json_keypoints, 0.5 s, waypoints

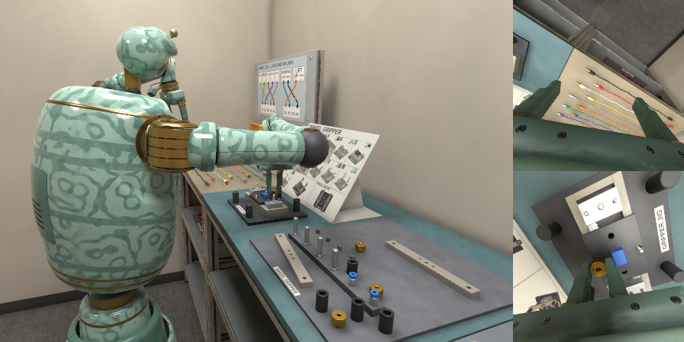R 510 -109 68, 0 0 -100, -87 48 0, 22. L 378 298 273, 21 0 -98, -1 100 0, 110. Base. Camera -214 -864 388, 63 74 -24, 76 -65 0
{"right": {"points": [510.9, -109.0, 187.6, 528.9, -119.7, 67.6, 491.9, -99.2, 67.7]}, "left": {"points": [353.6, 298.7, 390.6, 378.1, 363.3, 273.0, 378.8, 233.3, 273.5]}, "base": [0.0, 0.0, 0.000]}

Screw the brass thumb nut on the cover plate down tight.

{"right": {"points": [511.8, -108.3, 188.2, 536.2, -122.7, 68.1, 486.2, -94.5, 68.3]}, "left": {"points": [353.9, 299.1, 390.7, 377.6, 363.6, 272.7, 378.5, 233.6, 273.5]}, "base": [-0.2, -0.2, -0.001]}
